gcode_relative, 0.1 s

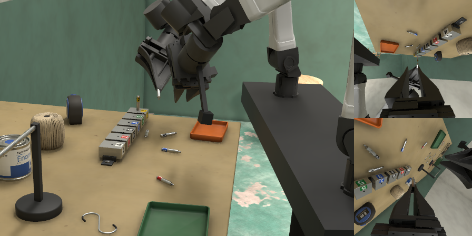R 415 -78 130, 41 78 -48, -21 59 78, 7. L 368 53 144, 23 -76 -60, 95 30 -2, 24. Camera 418 1121 461, -4 -95 -32, -100 2 4

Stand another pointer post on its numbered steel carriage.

T1 G91 G1 X7.4 Y-5.6 Z-6.3 A-5.6 B-2.2 C1.4 S0.0
T2 G91 G1 X-2.9 Y11.1 Z-2.3 A3.4 B1.6 C4.0 S23.6
